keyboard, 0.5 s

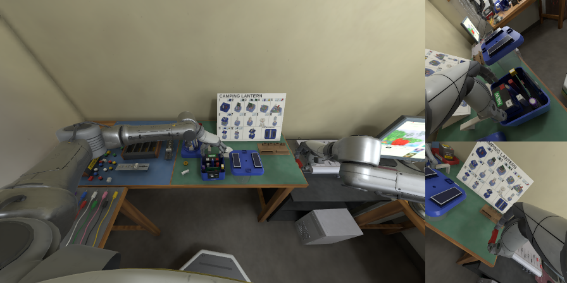R 374 501 357, 0 100 0, -7 0 100, 22, tips 14 24 134, 17 76 136, 7 49 68, -12 47 60. L -3 582 465, -1 100 -1, -100 -1 -7, 80, tips 11 -4 134, 26 -98 136, 6 -103 135, -11 -44 71. Base. Head 8 46. Camera 683, 0 72 69, 100 0 0

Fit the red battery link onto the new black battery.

R> x15 L> r14 x2 middle 1 2 0
